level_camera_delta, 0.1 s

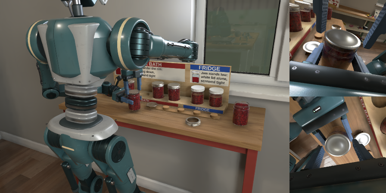R -81 412 1178, -1 100 -1, 73 1 68, 75. L -73 467 1172, 82 18 -54, -55 0 -83, 67. Base. Camera 531, -2 36 93, 100 5 0

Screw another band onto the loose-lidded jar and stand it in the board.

R502497498500501500505 L500499500500500500490 B500500500
